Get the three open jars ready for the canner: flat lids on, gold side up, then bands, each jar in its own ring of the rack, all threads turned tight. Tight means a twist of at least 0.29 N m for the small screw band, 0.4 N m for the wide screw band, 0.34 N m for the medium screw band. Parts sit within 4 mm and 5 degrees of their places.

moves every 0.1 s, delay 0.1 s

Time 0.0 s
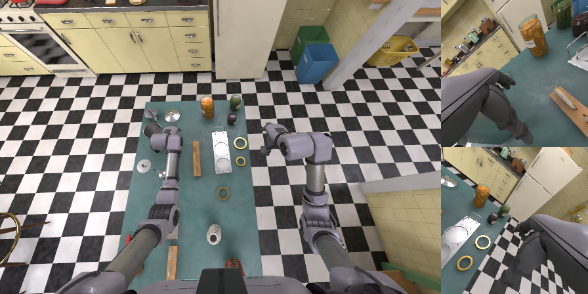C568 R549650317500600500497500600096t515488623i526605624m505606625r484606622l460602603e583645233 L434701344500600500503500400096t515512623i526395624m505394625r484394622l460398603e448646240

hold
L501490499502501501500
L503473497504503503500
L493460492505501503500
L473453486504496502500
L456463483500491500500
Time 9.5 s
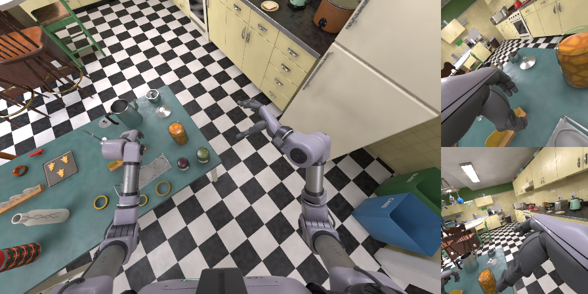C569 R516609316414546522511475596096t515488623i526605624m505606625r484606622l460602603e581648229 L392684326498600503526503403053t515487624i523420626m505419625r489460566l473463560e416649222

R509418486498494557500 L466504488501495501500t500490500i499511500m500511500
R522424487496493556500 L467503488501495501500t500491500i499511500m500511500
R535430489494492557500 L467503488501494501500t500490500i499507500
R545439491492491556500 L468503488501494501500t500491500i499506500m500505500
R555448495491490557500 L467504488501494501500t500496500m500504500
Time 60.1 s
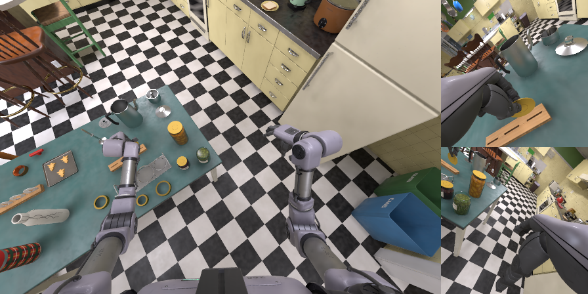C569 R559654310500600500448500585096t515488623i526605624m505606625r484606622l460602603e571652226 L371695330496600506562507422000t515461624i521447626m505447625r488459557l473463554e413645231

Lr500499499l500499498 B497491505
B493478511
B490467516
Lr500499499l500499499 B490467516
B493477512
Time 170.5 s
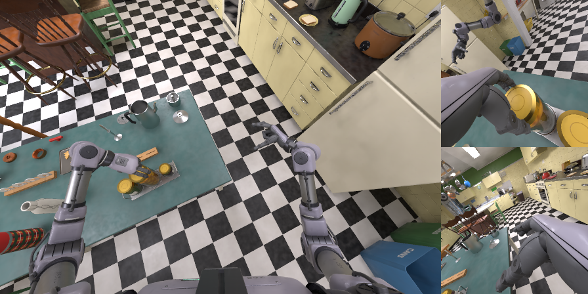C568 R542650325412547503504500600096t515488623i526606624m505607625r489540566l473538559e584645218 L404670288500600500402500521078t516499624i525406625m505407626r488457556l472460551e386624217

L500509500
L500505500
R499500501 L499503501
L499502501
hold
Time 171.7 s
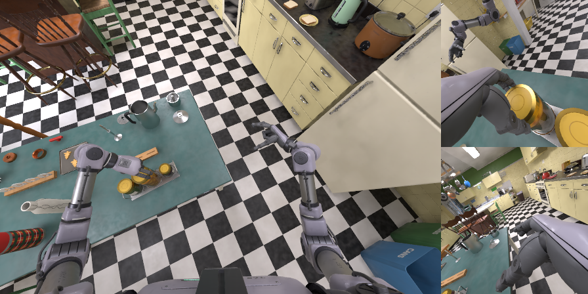C568 R542650325412547504504500600096t515488623i526606624m505607625r489540566l473538559e584645218 L404675288500600500402500521078t517499624i525406625m505407626r488457556l472460551e389627217

Lt503449490i498527499
hold
hold
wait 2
L499502501t503461496i498520500m500519497
L499504501t501486501i499507501m500507500
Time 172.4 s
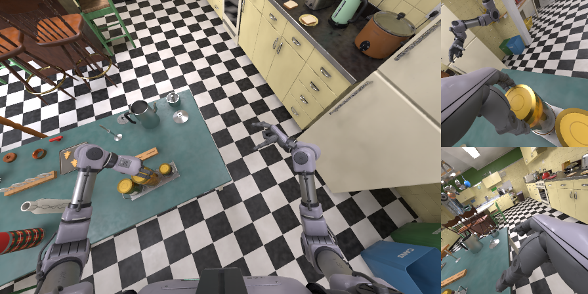C568 R542650325412547503504500600096t515488623i526606624m505607625r489540566l473538559e584645218 L404675288500600501402500521078t516499624i525406625m505407626r488457556l472460551e389627217

L499503500t500501500i500499500m500500501
L499503499500501500500m500499500
Lt499500500
L499500500t499500500i500500501m500500499
L499489500t500502500i500498500m500498500
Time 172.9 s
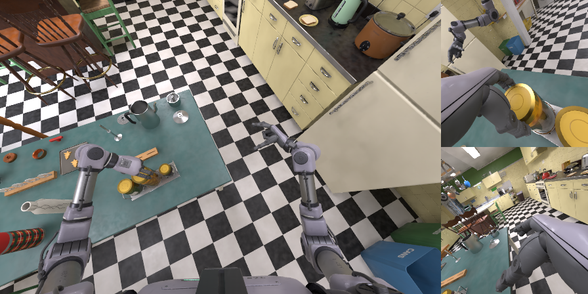C568 R542650325412547504504500600096t515488623i526606624m505607625r489540566l473538559e584645218 L404676288500600501402500522083t516502624i525403625m505405625r488457556l472460551e389627217

L500475500500499500500t500507499i500495500m500494500r500501503l500501502
L499460500t500508499i501492499m500490500r500502506l501502505
L500452499i500495500m500493500r500503507l501502506
L500457499t500503500m500498500r500502506l500501505
L500469500t500500501i500502501l500500503
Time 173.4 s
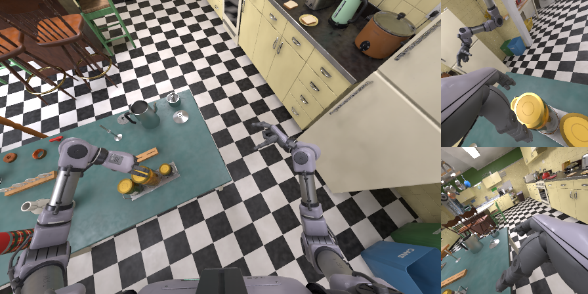C568 R542650325412547503504500600096t515488623i526606624m505607625r489540566l473538559e584645218 L404659288500600501402499521096t515510623i526395625m505395625r489460563l473462556e381619216

L500485500r500500502l500500502
hold
Lr500500501
hold
hold
hold
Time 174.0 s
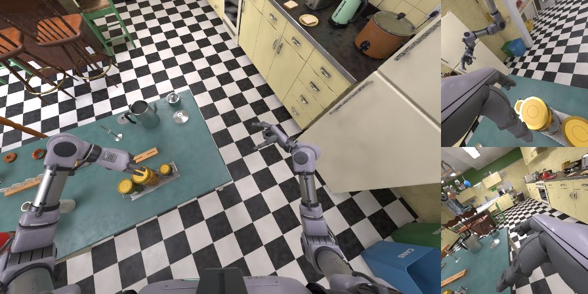C568 R542650325412547504504500600096t515488623i526606624m505607625r489540566l473538559e584645218 L404653288500600501402500521096t515509624i526398626m505396625r489460566l473462559e376613216

hold
L501500500
hold
hold
hold
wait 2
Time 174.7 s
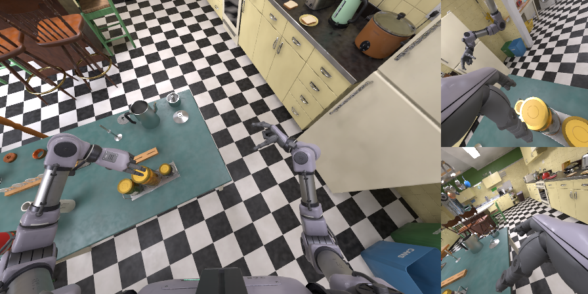C568 R542650325412547504504500600096t515488623i526606624m505607625r489540566l473538559e584645218 L404653288500600501402500521096t515509624i526398626m505396625r489460566l473462559e376613216

hold
hold
hold
hold
hold
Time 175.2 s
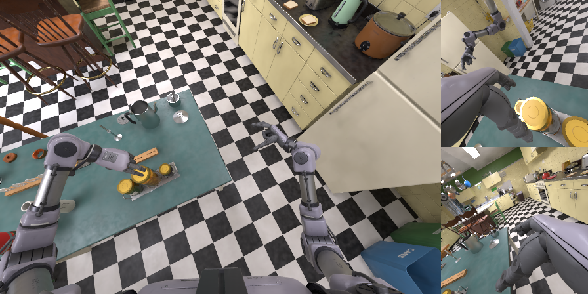C568 R542650325412547504504500600096t515488623i526606624m505607625r489540566l473538559e584645218 L404653288500600501402500521096t515509624i526398626m505396625r489460566l473462559e376613216

done
